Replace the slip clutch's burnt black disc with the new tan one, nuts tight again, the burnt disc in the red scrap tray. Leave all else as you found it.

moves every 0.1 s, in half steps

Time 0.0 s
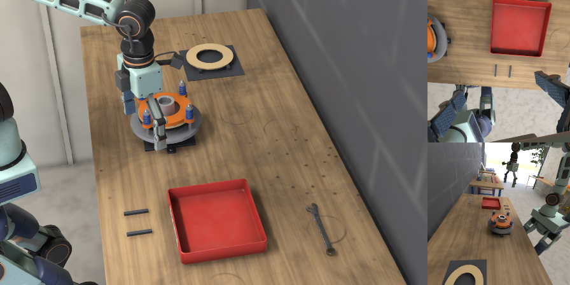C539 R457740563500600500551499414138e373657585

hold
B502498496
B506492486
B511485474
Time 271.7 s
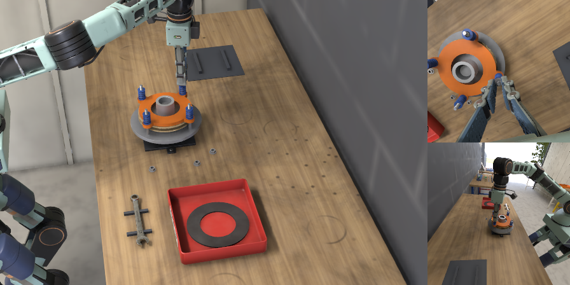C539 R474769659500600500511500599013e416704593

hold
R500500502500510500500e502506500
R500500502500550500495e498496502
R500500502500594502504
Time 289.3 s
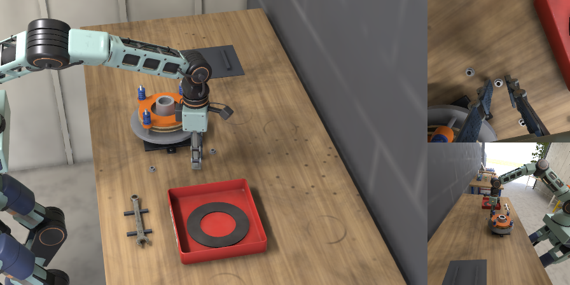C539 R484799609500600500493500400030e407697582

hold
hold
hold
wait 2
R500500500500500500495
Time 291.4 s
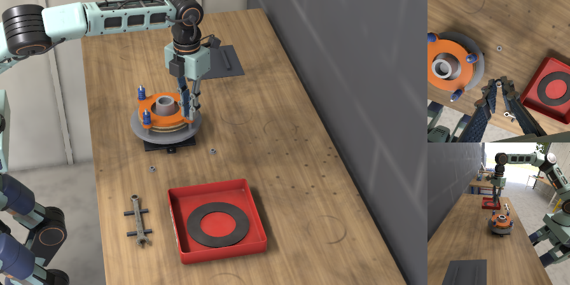C539 R479761612501600500584499446012e397687580

R437494532500404502500e468492471
R433498534500404500500e468494471
R431498537500404500500e470498471
R433498536500404502500e476504470
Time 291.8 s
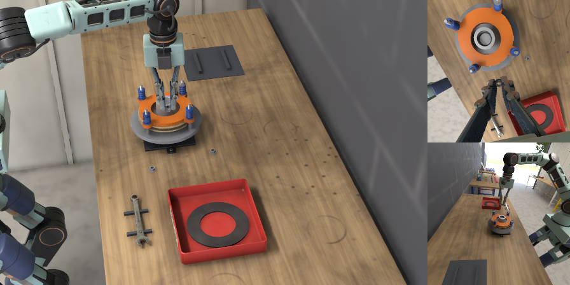C539 R464760619501600499599499516012e390685573

R435500534500404502500e482510469
R440504531502412502500e489516470
R461514519500444502500
R481524509500476502500
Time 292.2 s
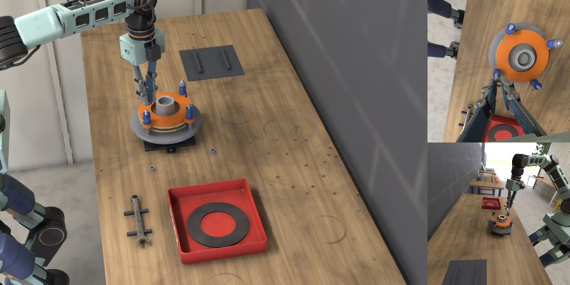C539 R452762625501600499572500569012e387687567

R495524505
R498516500
hold
R500502500
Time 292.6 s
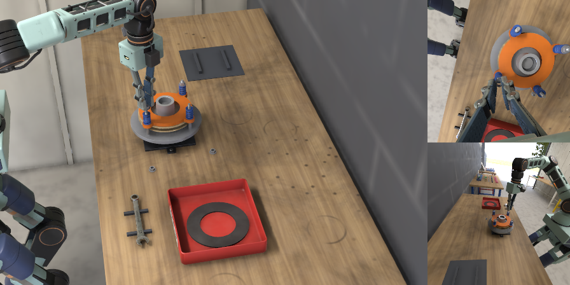C539 R451765626500600500570500571012e387689567

hold
hold
R500502500500500500504
R500504500
R500506500
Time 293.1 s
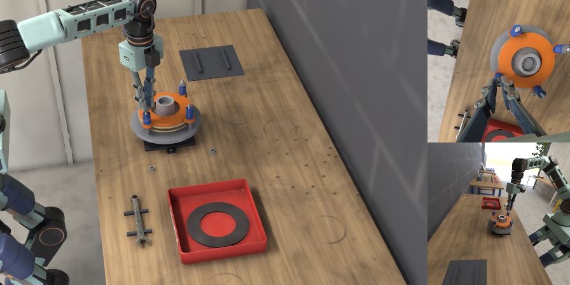C539 R451766626500600500570500571012e387689567

R500508500
R500508500
R500500500
hold
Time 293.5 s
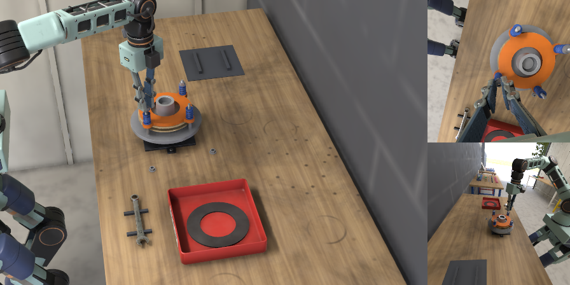C539 R451766626500600500570500571013e387689567

hold
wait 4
R500502500
hold
R500504500
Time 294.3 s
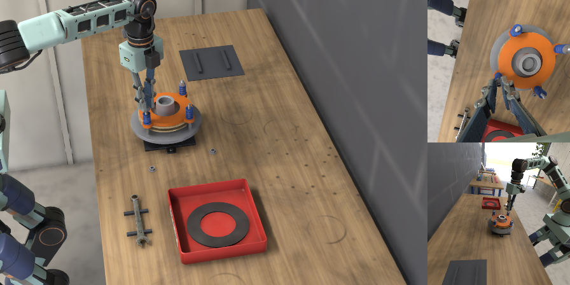C539 R451767626500600500570500571012e387689567

R500504500
R500506500
R502504500
hold
R502502500
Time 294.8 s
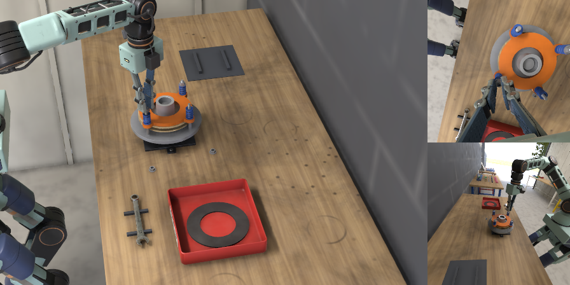C539 R451767626500600500570500571012e388689567

hold
R502504500
R502504500
hold
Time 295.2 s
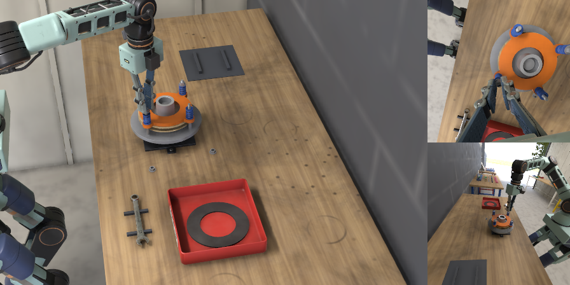C539 R451768626500600500570500571012e388689567

R502502500
hold
R502504500
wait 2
R502502500
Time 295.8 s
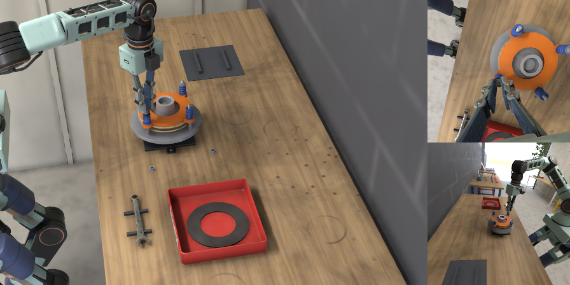C539 R451768626500600500570500571012e388689567

R502504500
hold
hold
R504502499
hold
R504504499
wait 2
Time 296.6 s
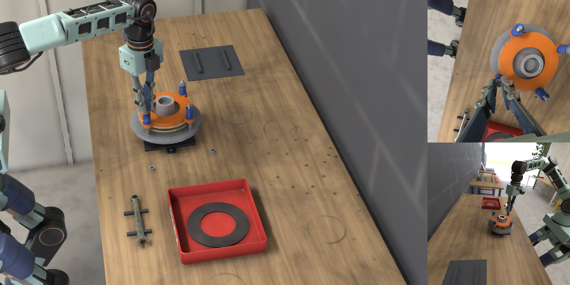C539 R451769626500600500570500571012e388689567

hold
R502506500
R500504500
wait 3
R502504500
hold
hold
R500504498
hold
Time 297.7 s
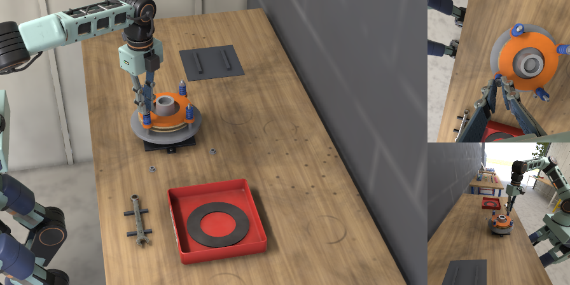C539 R451769626500600500570500571012e388689566

R500506500
R498504502
R500504502
hold
R503504504
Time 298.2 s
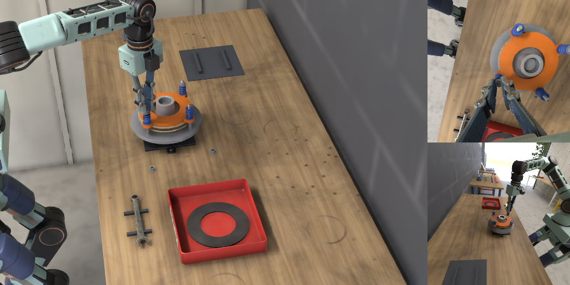C539 R451769626500600500570500571012e388689567

hold
R504506501
R504504501
R506504501
R506504499
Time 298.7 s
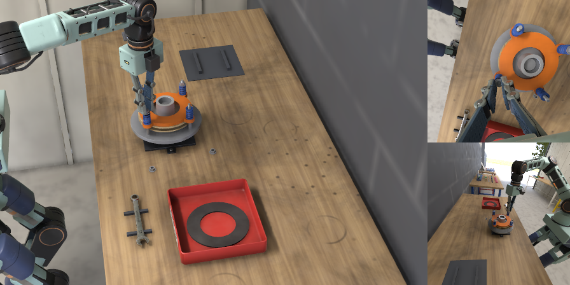C539 R451769626499600500570501571012e388689567

hold
R504504497
R502504498
R500504498500502498500
hold
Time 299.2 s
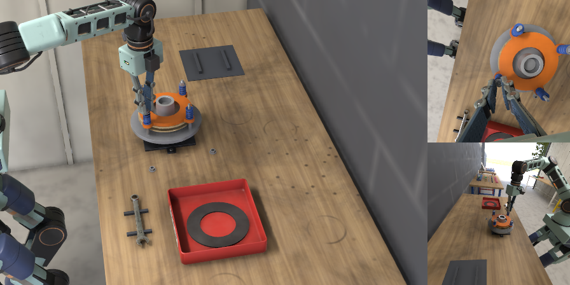C539 R451769626500600500571500571012e387689566

R498504498
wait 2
R498506498
R496504499
hold
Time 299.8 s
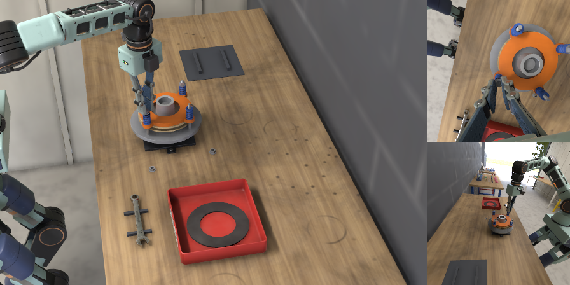C539 R451769626501600500571499571012e387689566

R493504497
R492506499
R490504500
R500500500500500500500
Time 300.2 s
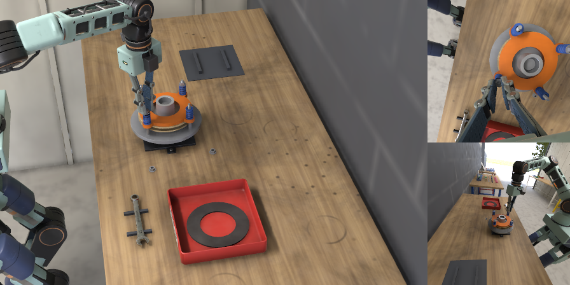C539 R451769626502600500571499571012e386688566

hold
hold
hold
hold
R500500500500544502500
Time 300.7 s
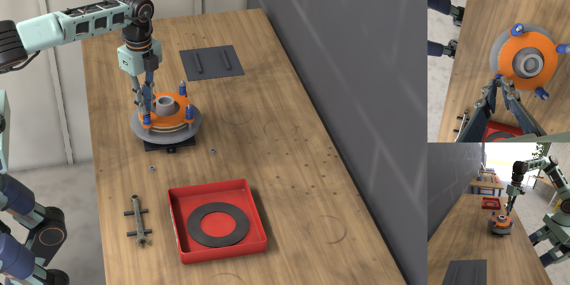C539 R451769626501600500574499567012e387688566

R500500500501590504500
R498500498499606504500e484460535
R498500498498606502500
R498500498498608502500
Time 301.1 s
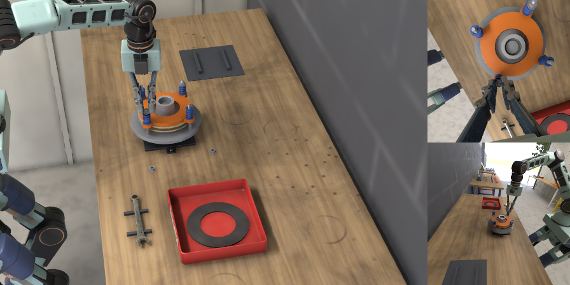C539 R451769626500600501600500494012e383680574

R496500499498608502500e481460542
R496500499498608502500
R496500499498608502500
R496500499498608502500e486470545
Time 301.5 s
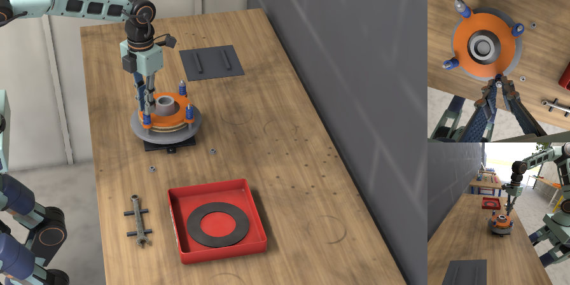C539 R452769626500600500564500423012e379672584

R494502499498606502500
R494502499498608502500
R494502499498608502500e491480540
R494502499499606504500
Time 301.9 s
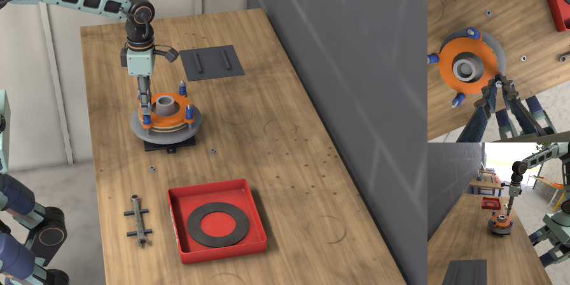C539 R452769626501600500487500401012e377667593

R494502499501608504500
R494502499498608502500e492488534
R494502501498608502500
R494502501498606502500
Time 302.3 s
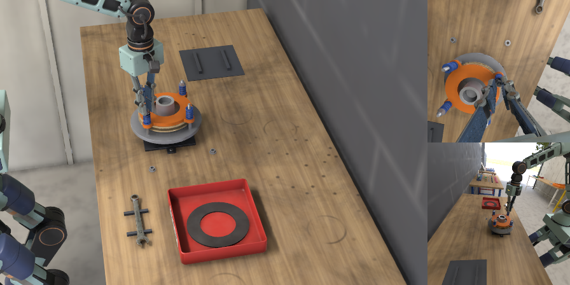C539 R452769626500600500419501442012e375664600

R494502501498608502500e496492525
R494502501498608502500
R494502501500608502500
R496502501500608502500
